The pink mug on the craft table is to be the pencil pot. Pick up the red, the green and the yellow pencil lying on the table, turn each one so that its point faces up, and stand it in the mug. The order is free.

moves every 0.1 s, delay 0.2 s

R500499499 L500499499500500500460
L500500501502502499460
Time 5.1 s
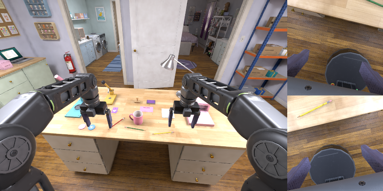C535 R552625357500600500600500491110e562548273 L442624357500600500600500491110e439545273

L500503503504506497460
L498509512506509495500
L497518524508512494460
L497525533509512495460
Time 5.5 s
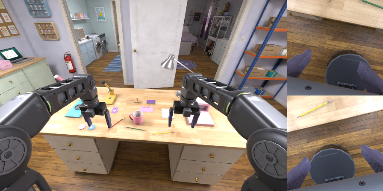C534 R552624357500600500600500491110e562548273 L442626359504600504599497485097e438545273

L496529537509511495460
L496531539509511495462
L495531540509510496500
L496531540509509497500
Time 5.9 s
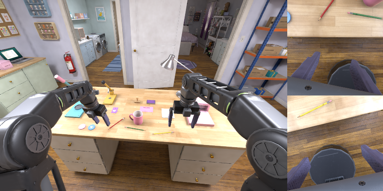C535 R552624357500600500600500491110e562548273 L440637374513598514594492467061e441548281

L496532539509509497500
L497533538509509497500
L497534538510509497500
L498534536511510497500
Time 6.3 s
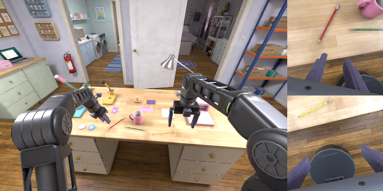C535 R552624357500600500600500491110e562548273 L439651391521595523588492453036e442555296

L498535533512511497500
L499530525511510497500
L501521515510508498500
L502510507507505499500
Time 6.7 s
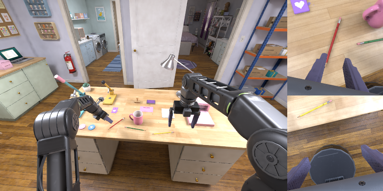C535 R552624357500600500600500491110e563548273 L438667406529590533579497439036e438567309

L502503501
hold
L501499499
hold
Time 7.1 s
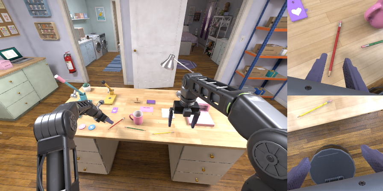C535 R552624357500600500600500491110e563548273 L438671409533587538575500434036e433572311

hold
hold
L501498499
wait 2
L501501499
L501509501500501499500e502507506
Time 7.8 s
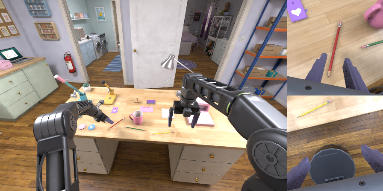C535 R552624357500600500600500491110e563548273 L438671409533587538575500434036e433572311

L502519503
L502524505
L503525504
L503520503
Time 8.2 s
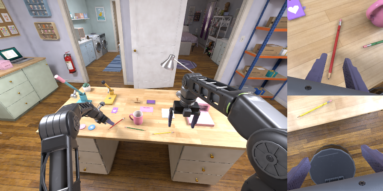C535 R552625357500600500600500491110e563548273 L439677410534587537575499433036e434575313

L502514501501500500464
L501508501
L502505500
L501502500
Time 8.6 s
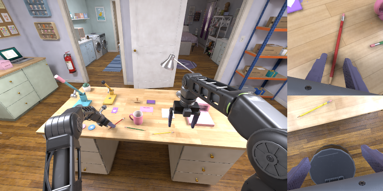C535 R552625357500600500600500491110e563548273 L439686412534586538575500434036e433580317

L500500499
hold
hold
hold
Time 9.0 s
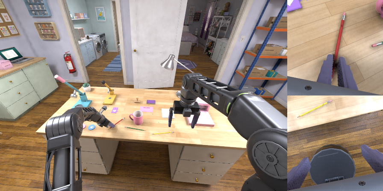C535 R552625357500600500600500491110e563548273 L440687412534586538575500434008e433581317

hold
L501490499502503504500
L502481499503505508500
L504473500504507511500
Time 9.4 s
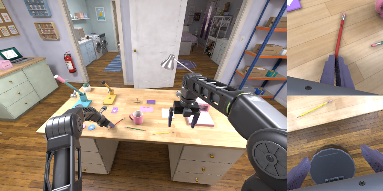C535 R552625357500600500600500491110e563548273 L440687412533586538574500433006e433581317

L506470501505509513500
L508468502505510514500
L510469502505510514500
L511469503504510514500
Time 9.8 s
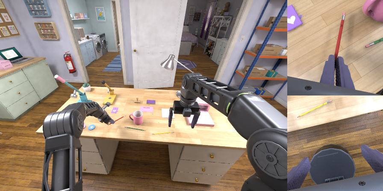C535 R552625357500600500600500491110e563548273 L442675413523588541564518425006e438573313

L513470503504510515500
L514471504503510515500
L515472505503510515500e527493494
L516474506502510515500e528495495
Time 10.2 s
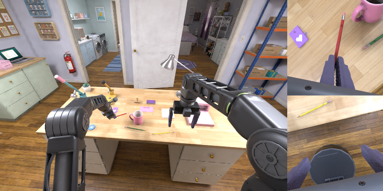C535 R552625357500600500600500491110e562548273 L447662414510589544546535418006e446565308

L517475506502510515500e526497496
L518475506501510515500e525499497
L518477505501510515500e524501498
L517478505501510515500e524503499
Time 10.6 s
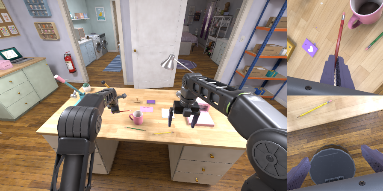C535 R552624357500600500600500491110e562548273 L454651417497589546524545414006e457562306

L517479506500509515500e523505500
L517480506499509515500
L516482505499509515500
L515485505499509515500
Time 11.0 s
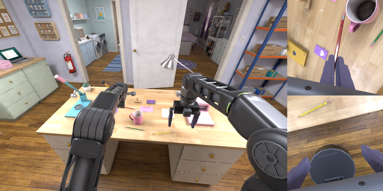C535 R552624357500600500600500491110e562548273 L462641420484586548500548412006e467563305

L515485505498510515500
L514487504497509515500
L512488504497509515500
L510490503497509515500
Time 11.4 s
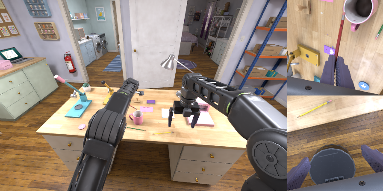C535 R552625357500600500600500491110e562548273 L468634422472583548477543413006e475567306

L508492502496508515500
L506494501495508515500
L504495501495508515500
L502497500496507512500
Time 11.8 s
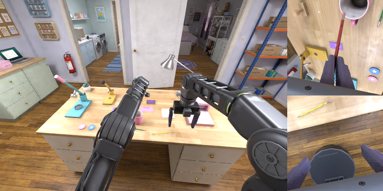C535 R552625357500600500600500491110e562548273 L473631424459578548457530415006e482572308

L501499499497505509500
hold
L499499499
L499499499500500500500
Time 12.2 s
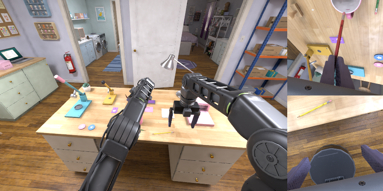C535 R552625357500600500600500491110e562548273 L474630424451573548445517418006e485577310

hold
L500501499
L502510498
L505521497
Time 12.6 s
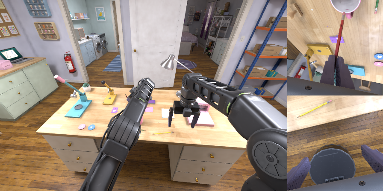C535 R552625357500600500600500491110e562548273 L474630424451573548445517418006e485577310

L510531498
L513537498
L514537498
L513533497
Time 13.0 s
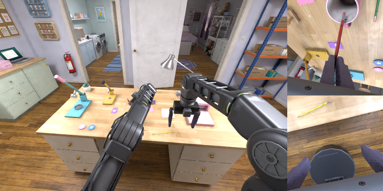C535 R552625357500600500600500491110e562548273 L477641424451573548445517418006e488579310

L510525497
L506517498e508511501
L503510499
L501505499500500500530
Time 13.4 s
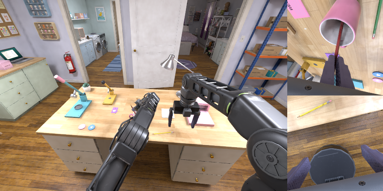C535 R552625357500600500600500491110e562548273 L482654423451573548445517418006e492586311

L500502499
L500501499
L500500499
hold
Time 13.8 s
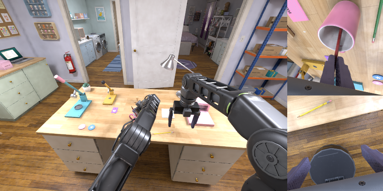C535 R552625357500600500600500491110e562548273 L483657423451573548445517418009e494588311

hold
hold
hold
hold
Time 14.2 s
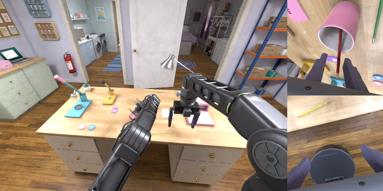C535 R552625357500600500600500491110e562548273 L483657423451573548445517418036e494588311

hold
hold
L498500498
hold
L499499499
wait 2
L502487496
L506475492
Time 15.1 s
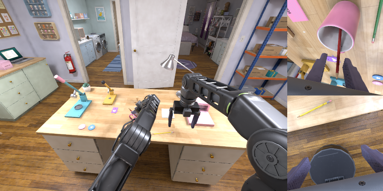C535 R552625357500600500600500491110e562548273 L482657423451573548445517418036e494588311

L511469484499499497500
L514472478497497494500
L514487476495495490500
L511508476493494488500
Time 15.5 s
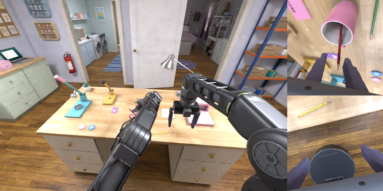C535 R552625357500600500600500491110e562548273 L485649420452574547446517418036e493582308

L509526477492493487500
L508537479492492487500
L507544481491492487500
L506546483491493487500
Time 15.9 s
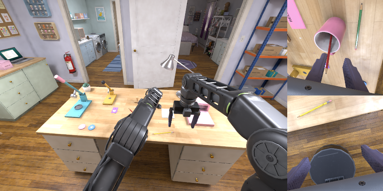C535 R552625357500600500600500491110e562548273 L491650410462585536456518412036e490577306

L504544487491492487500
L503538490491492488500
L501526495493494490500
L501514498495496493500
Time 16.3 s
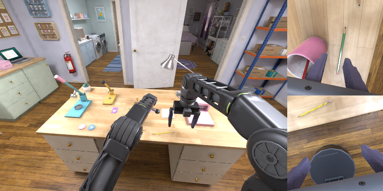C535 R552625357500600500600500491110e562548273 L494670403476595520470512405036e486581312

L500505499497497496500
hold
L500499499
hold
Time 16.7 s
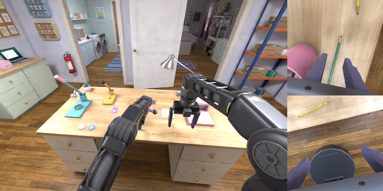C535 R552625357500600500600500491110e562548273 L494678402485598510478507403036e482586317

L499501499
L499508499497501501500
L498515499494501502500
L498518499495500501500
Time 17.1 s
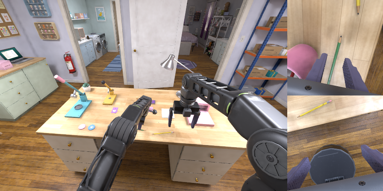C535 R552625357500600500600500491110e562548273 L494679402485598510478506403036e482586317

L499516499498500500464
L499511499
L499507500
L499503500
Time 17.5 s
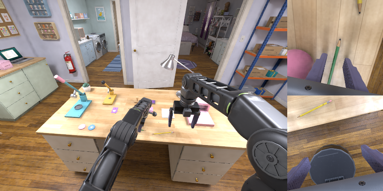C535 R552625357500600500600500491110e562548273 L494686402484599504478500403036e482595321

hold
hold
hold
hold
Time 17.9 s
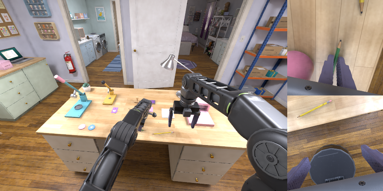C535 R552625357500600500600500491110e562548273 L494688402484599504478500403007e482597321

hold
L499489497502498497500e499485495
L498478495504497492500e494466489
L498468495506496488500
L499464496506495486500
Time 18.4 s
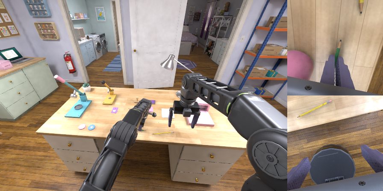C535 R552625357500600500600500491110e562548273 L494686402485599505479502402005e482594320

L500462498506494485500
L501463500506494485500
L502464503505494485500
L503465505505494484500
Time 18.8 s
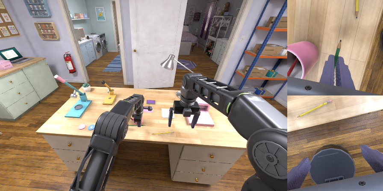C535 R552624357500600500600500491110e562548273 L494671401504599514488514402007e473575313

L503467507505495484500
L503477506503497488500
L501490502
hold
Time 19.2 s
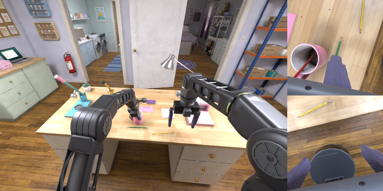C535 R552624357500600500600500491110e562548273 L495656403526594523501524403000e462565308

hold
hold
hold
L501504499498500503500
